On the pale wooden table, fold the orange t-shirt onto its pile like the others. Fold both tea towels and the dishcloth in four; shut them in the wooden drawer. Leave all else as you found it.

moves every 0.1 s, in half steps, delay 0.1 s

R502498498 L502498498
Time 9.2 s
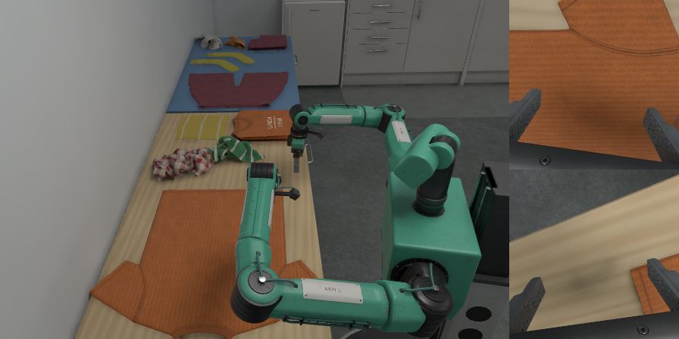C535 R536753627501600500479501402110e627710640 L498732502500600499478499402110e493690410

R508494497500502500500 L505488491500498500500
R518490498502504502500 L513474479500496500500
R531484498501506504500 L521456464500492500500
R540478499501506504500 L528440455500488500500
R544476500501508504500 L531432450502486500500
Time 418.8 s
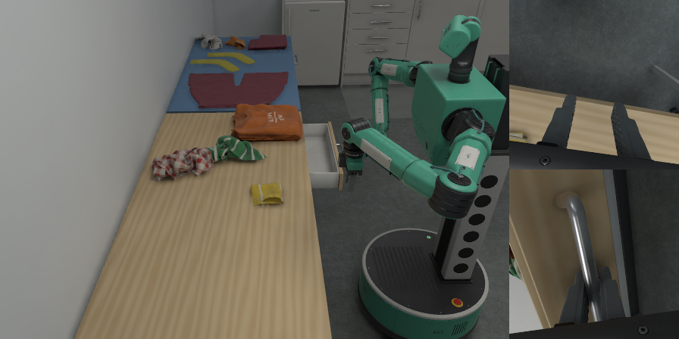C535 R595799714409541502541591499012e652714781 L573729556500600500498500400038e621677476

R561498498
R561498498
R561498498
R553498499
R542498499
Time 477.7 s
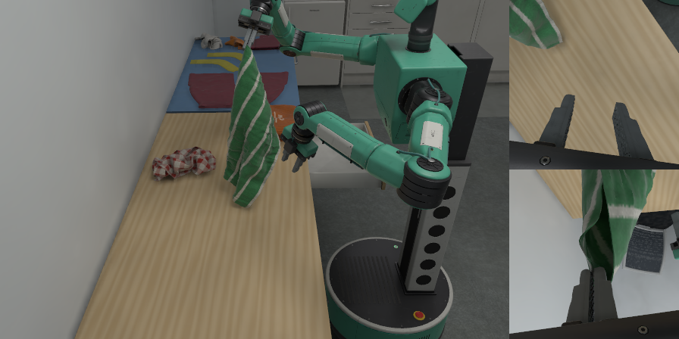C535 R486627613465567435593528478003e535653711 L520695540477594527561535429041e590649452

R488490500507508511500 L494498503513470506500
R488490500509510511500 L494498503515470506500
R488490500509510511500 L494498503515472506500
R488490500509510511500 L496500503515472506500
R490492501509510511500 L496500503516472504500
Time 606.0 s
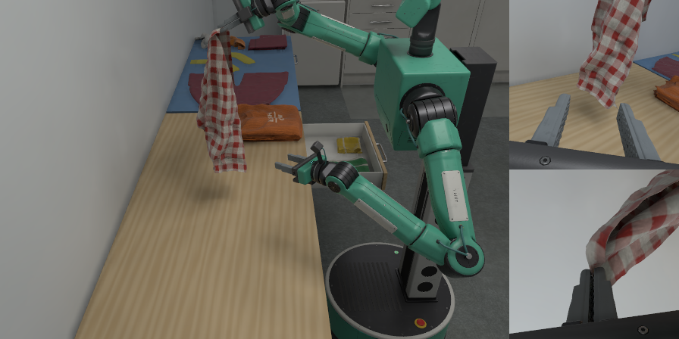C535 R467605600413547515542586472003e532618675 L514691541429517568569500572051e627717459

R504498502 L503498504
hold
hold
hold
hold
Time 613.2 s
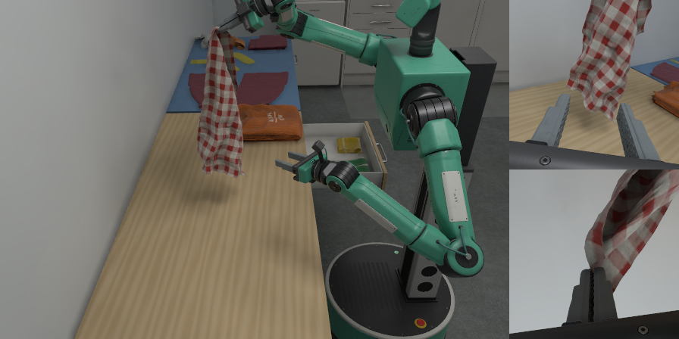C535 R468605601413548513530571437002e530623674 L515689541428513568569500572051e628718460

R501498506471514504500 L501494504504502502500
R503498506471514504500 L503494504
R503498504471514502500 L503494504502500502500
R503498504471516502500 L502492502501500504500
R503498504471516502500 L502494502
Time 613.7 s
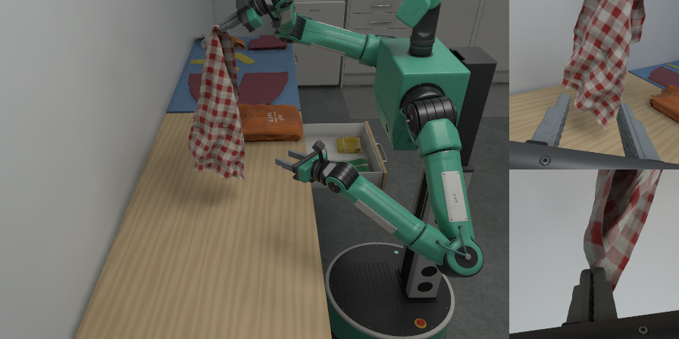C535 R468605602414549511519552417002e529627673 L515688542429510569570500572051e628718461

R503498504471514504500 L502494502502500502500e498498498
R503500506471514504500 L501494504504500502500e498498498
R503498506471514502500 L501494504e498502500
R503498504471514502500 L503494504502500502500
R501498504471514502500 L504492502501500504500
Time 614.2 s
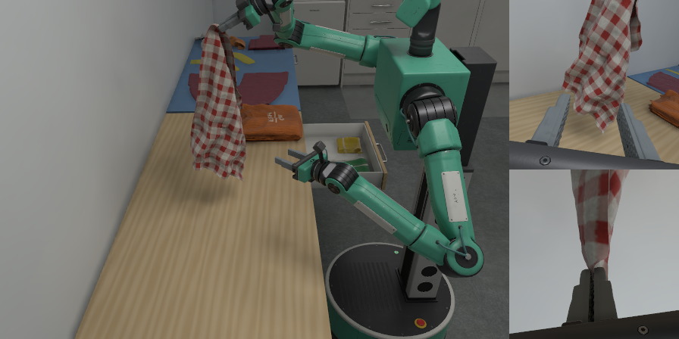C535 R468605603414550509506528404002e528631672 L514687542428507570570500572051e628719461

R501498504471516502500 L502494502
R503498504471516502500 L502494502502502502500
R503500506473516503500 L501494504504502502500
R503500506473516503500 L501494504504500502500
R503500506471516502500 L501494504502500502500
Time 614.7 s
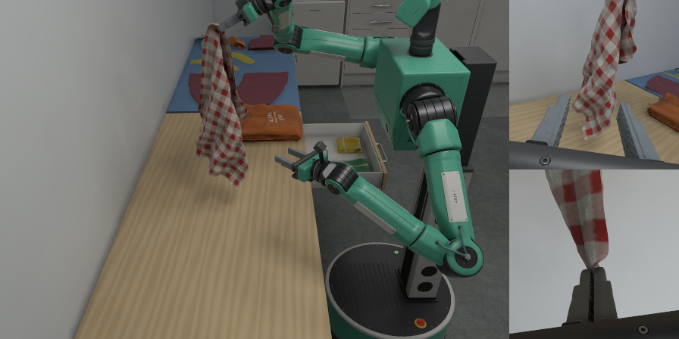C535 R468606603414550508491502400002e527636670 L514685542429504570570500571051e628719461

R503500504472516500500e499512496 L502494502501500504500
R503500504472516500500 L502494502
R503498504471516502500 L501494504502500502503
R503500504471516502500 L501494504504500502500
R503502506472516500500 L501496504504500502500
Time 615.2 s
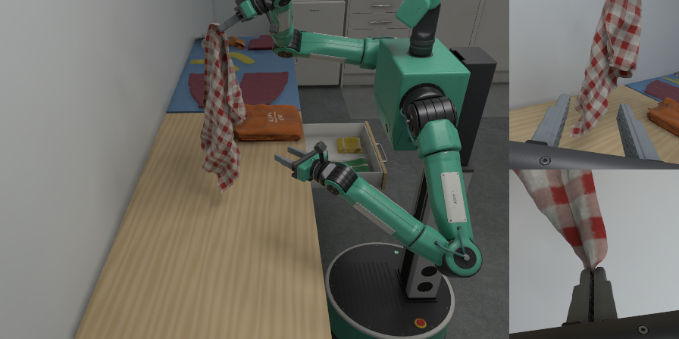C535 R468606604414551508477476406002e526639668 L514684543429501570570500571053e628720462

R503502506472516500500 L501494504502502502500
R503500506473516503500 L501494504502502502500
R503502504473516503500 L502494502502500502500
R503502504472516500500 L502496502501500504500
R503502504472516500500 L501494504503500504500
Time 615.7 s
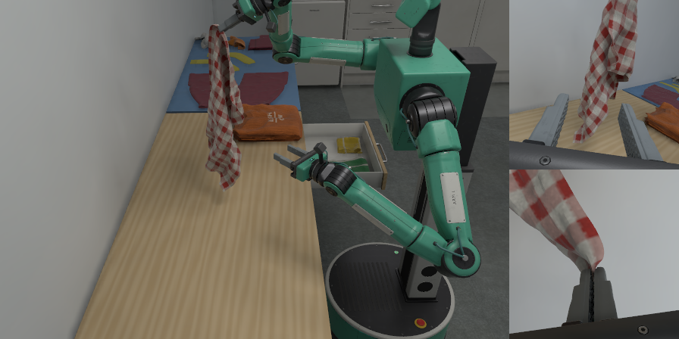C535 R468607604415552507465453419002e525644665 L514683543429498571571500571054e627721463

R503502506474518501500
R503502506471518502500 L501494504502500502500
R503502504473516503500 L501494504502502502500
R503502504480512501500 L501496504502502502500
R501500504486508500500 L502496502502500502500
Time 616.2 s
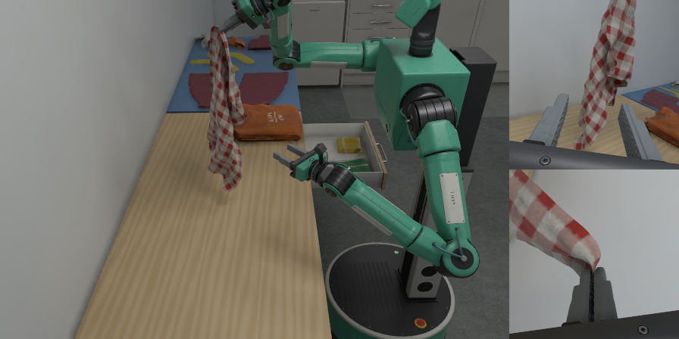C535 R468608605415553506455434440002e525649661 L514683544430494571571500570054e627722464

R504498502492504501500
hold
hold
hold
hold
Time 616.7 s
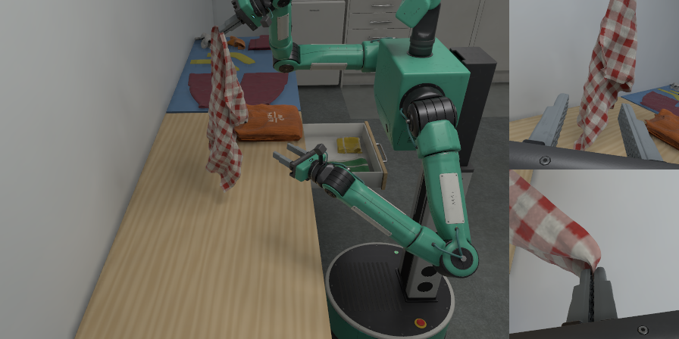C535 R468608605415553506453430447002e525650660 L513682544430493571571500570054e627723465

hold
R503496504498500500500
hold
R503498504
hold
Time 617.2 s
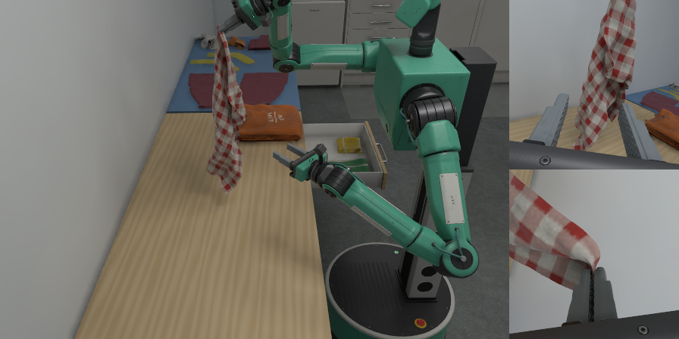C535 R468608605415553505453430447002e525650660 L513682544430493571571500570054e627723465

hold
hold
hold
hold
hold
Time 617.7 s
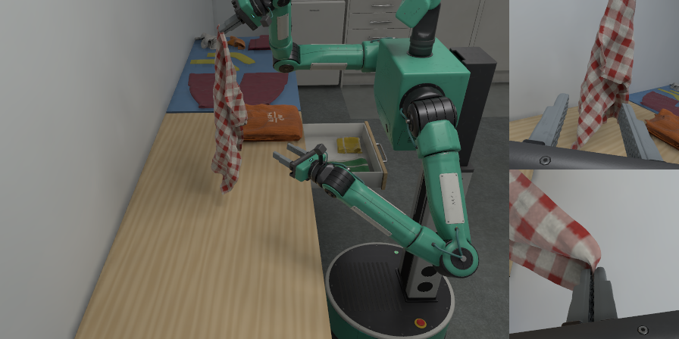C535 R468608605415553505453430447002e525651660 L513682544430493571571500570054e627723465

hold
hold
hold
hold
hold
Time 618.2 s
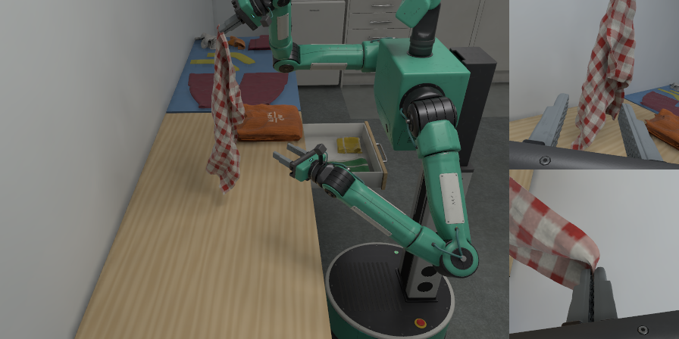C535 R468608605415553505453430447002e525651660 L513682544430493571571500570054e627723465

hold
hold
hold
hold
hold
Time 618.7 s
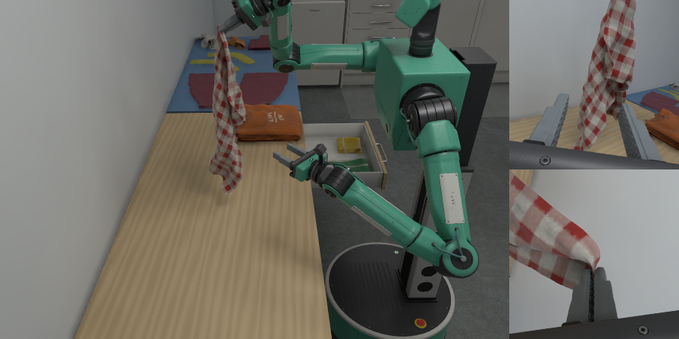C535 R468608605415553505453430447002e525651660 L513682544430493571571500570054e627723465

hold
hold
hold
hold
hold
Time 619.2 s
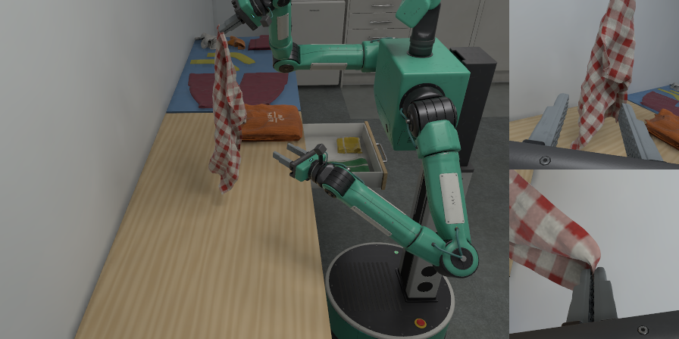C535 R468608605415553505453430447002e525651660 L513682544430493571571500570054e627723465

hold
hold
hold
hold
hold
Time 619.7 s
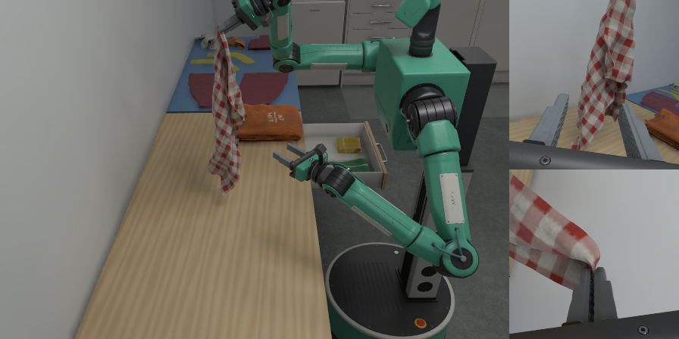C535 R468608605415553505453430447002e525651660 L513682544430493571571500570054e627723465

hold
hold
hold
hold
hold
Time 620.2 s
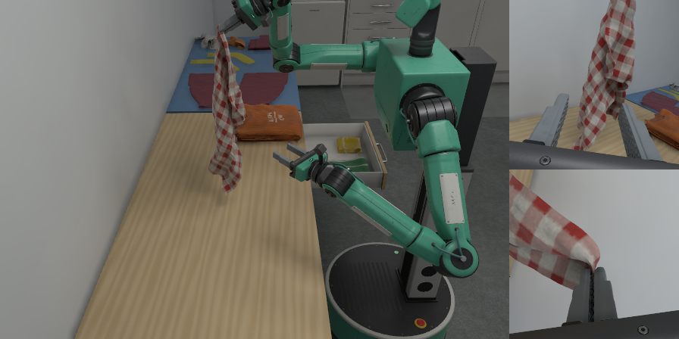C535 R468608605415553505453430447002e525651660 L513682544430493571571500570054e627723465

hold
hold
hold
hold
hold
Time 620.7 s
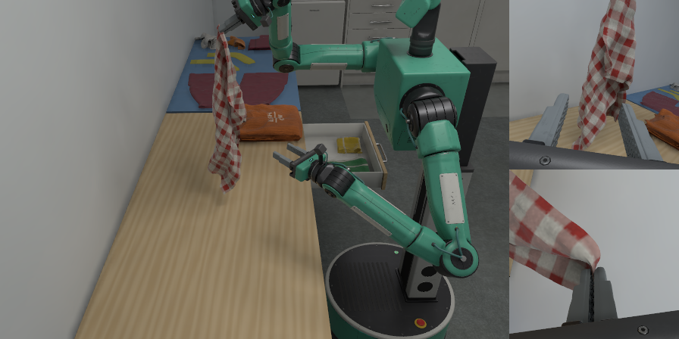C535 R468608605415553505453430447002e525651660 L513682544430493571571500570054e627723465

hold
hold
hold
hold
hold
